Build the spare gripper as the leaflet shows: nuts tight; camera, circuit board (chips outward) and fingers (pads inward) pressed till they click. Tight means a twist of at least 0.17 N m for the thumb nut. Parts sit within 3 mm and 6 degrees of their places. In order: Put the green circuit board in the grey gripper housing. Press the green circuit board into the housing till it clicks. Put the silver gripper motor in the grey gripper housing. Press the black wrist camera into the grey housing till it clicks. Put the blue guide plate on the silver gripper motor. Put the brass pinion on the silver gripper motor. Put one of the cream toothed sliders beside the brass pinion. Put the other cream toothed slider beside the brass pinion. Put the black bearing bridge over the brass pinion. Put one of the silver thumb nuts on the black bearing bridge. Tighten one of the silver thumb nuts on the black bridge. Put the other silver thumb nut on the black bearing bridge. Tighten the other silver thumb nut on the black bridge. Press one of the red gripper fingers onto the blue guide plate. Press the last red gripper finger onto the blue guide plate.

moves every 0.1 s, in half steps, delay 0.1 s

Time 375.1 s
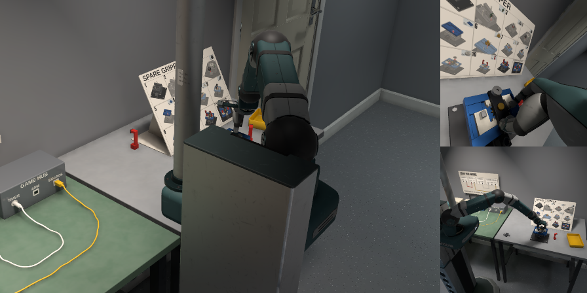C529 R527724684491600500505500600018t519524625i516569625m506543574e539615588

R502498448t498504499
R512498476500502500500t498496501
R521502497t498494501
R530502501500504500500
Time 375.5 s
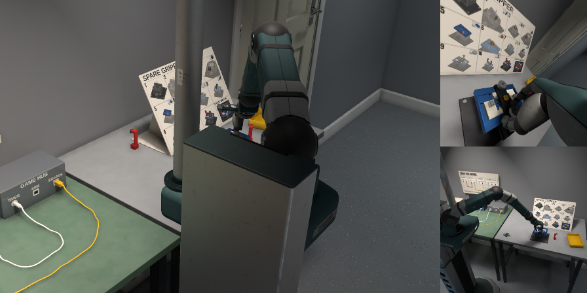C529 R527724677491600501505500600015t517528624i516573626m506543574e539609587

R532500491500504500500i499495499
R529500484500504500500i499493499
R521500509498504500500i499491499
R511500548i500490499
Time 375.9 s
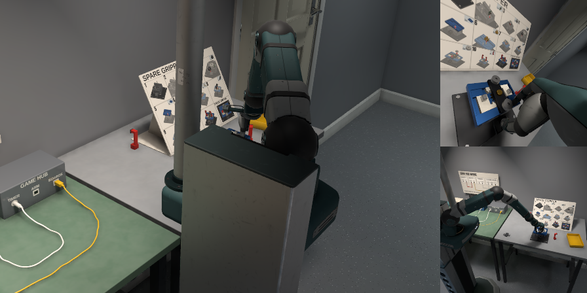C529 R533724676491600501507500600019t516525624i514574626m506543574e541608586

R500500553i500495499
R488500524500498500500i500501500
R480498501502496500500
R474498498502496500500i500503501
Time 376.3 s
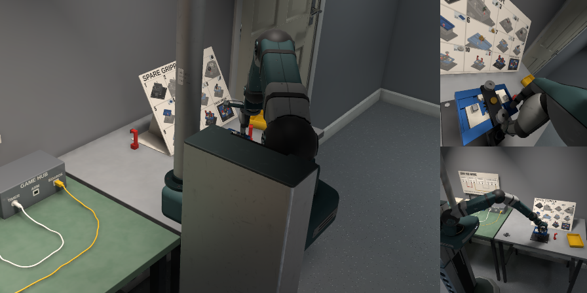C529 R532724684491600500507501600019t512522624i515568625m506543574e541614588

R472500508
R476500514500496500500t505505500
R481498489t506508500
R489498452502498500500t505510500
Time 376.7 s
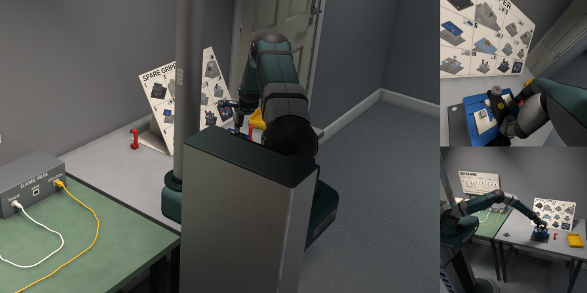C529 R527724684492600500504501600023t515518625i515570626m506543574e539615588

R502500448t502505500
R514500476500502500500t499500500
R523502497498504500500t498498500
R530502501498506500500i500496499
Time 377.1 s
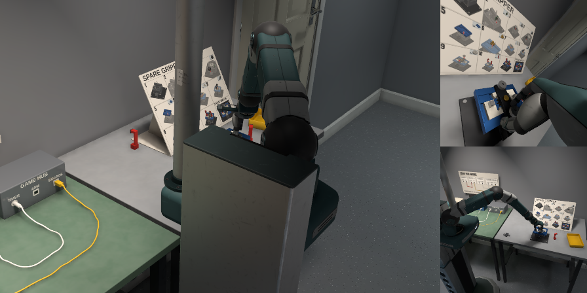C529 R527724677491600501504500600018t517526625i516573626m506543574e538609586

R530500490i500495499
R527500484500504500500t499499500i500493499
R519500509500504500500i500490499
R513500549i500490498
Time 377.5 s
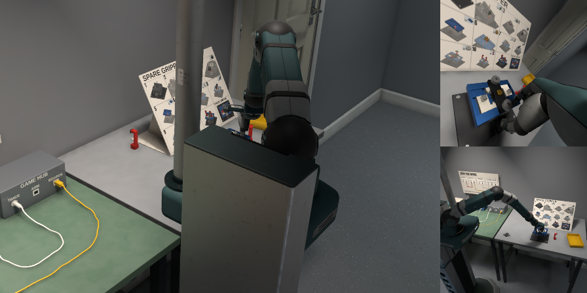C529 R533724676491600501508500600020t516524625i515574626m506543574e541608586

R500500553
R488502524500498500500i500501500
R480498501500496500500i500503501
R474498498i500503501
